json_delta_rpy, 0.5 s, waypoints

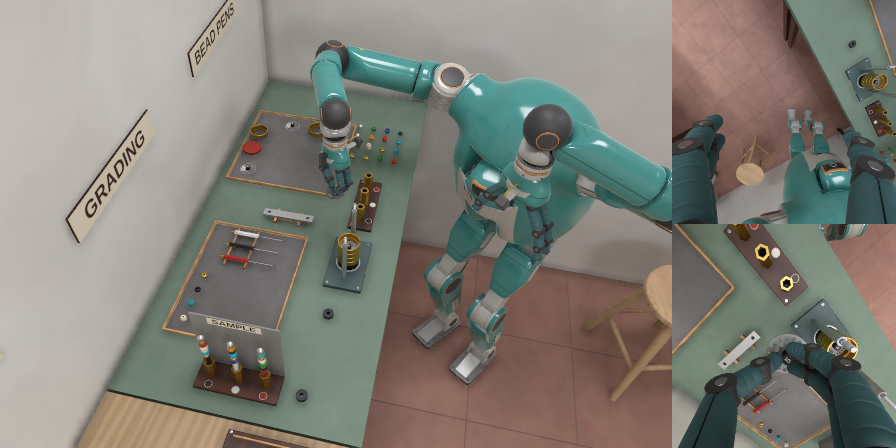R 448 -259 195, 0 0 -100, 2 100 0, 3, tips 0 -10 144, 12 10 146, -12 11 146. L 431 218 444, 0 0 -100, 0 -100 0, 126, tips 0 75 145, 12 -74 147, -12 -74 147. Base. Camera 1127 515 1222, -44 -49 -75, -76 65 2

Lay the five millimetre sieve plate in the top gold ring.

{"right": {"position": {"x": 38.9, "y": 96.2, "z": 8.3}, "rotation": {"roll": 0.1, "pitch": -0.1, "yaw": 0.0}, "grip": 0.00, "thumb": {"thumb_x": 0.0, "thumb_y": 4.2, "thumb_z": -1.7}, "index": {"index_x": 0.0, "index_y": -2.6, "index_z": -0.6}, "middle": {"middle_x": 0.0, "middle_y": -3.8, "middle_z": -1.2}}, "left": {"position": {"x": 0.3, "y": -0.1, "z": -0.2}, "rotation": {"roll": 0.1, "pitch": -0.1, "yaw": 0.0}}}
